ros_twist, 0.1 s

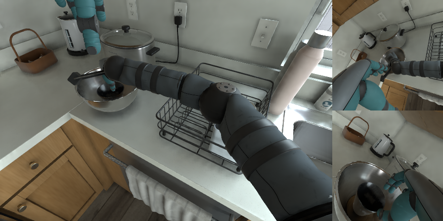R 675 52 161, 37 7 -92, 91 17 38, 44, tips 15 16 124, 23 76 125, 6 75 125, -11 42 61, -22 40 56. L 381 12 440, 0 0 -100, -100 0 0, 96, tips 15 12 123, 21 -106 124, 4 -106 125, -13 -107 122, -28 -104 102. Camera 135 -20 512, 69 -18 -71, -25 -97 0

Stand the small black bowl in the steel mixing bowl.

right_twist: {linear: {x: -0.023, y: 0.001, z: 0.135}, angular: {x: 0.00, y: 0.00, z: 0.00}}
right_gripper: {position: 0.052}
right_thumb: {thumb_x: 0.000, thumb_y: 0.000, thumb_z: 0.000}
right_index: {index_x: 0.000, index_y: 0.000, index_z: 0.000}
right_middle: {middle_x: 0.000, middle_y: 0.000, middle_z: 0.000}
right_ring: {ring_x: 0.001, ring_y: 0.000, ring_z: 0.014}
right_little: {little_x: 0.009, little_y: -0.004, little_z: 0.004}
left_twist: {linear: {x: 0.000, y: 0.000, z: 0.000}, angular: {x: 0.00, y: 0.00, z: 0.00}}
left_gripper: {position: 0.096}
left_thumb: {thumb_x: 0.000, thumb_y: 0.000, thumb_z: 0.000}
left_index: {index_x: 0.000, index_y: 0.000, index_z: 0.000}
left_middle: {middle_x: 0.000, middle_y: 0.000, middle_z: 0.000}
left_ring: {ring_x: 0.000, ring_y: 0.000, ring_z: 0.000}
left_little: {little_x: 0.000, little_y: 0.000, little_z: 0.000}
